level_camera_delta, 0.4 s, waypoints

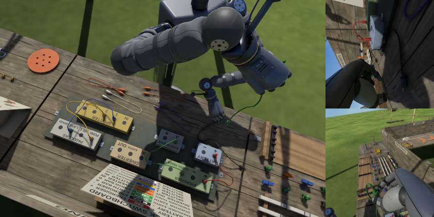R 305 381 291, 51 74 44, 65 0 -76, 2, tips 18 35 124, 19 59 126, 7 46 62, -10 43 56, -22 42 50. L 421 1007 436, 73 67 -13, 17 0 99, 16, tips 15 -24 124, 16 -68 126, 6 -43 74, -10 -40 66, -21 -39 60. Base. Camera 1081, 8 90 43, 100 -9 0

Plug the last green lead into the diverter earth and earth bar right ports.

R500500500500500500498t502524490i501476489r500499500l501499501 L500500500500500500501t500500500i500500500m500500500r500500500l500500500 B500500500
